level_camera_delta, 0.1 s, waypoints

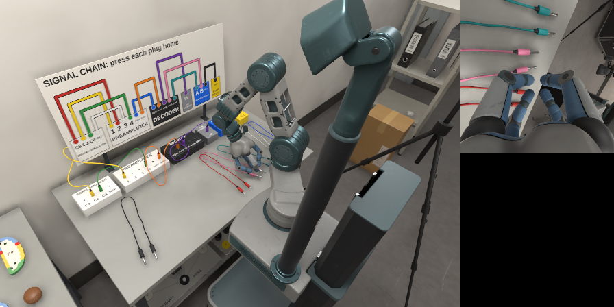R 151 888 843, 53 83 -18, 33 -39 -86, 24, tips 0 -22 158, 21 0 157, 0 22 158, -22 0 157. Base. Camera 965, 4 70 72, 100 -6 0

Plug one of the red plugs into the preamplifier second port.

R502530512500500500499t500500500i500500500m500500500r500500500 B500500500
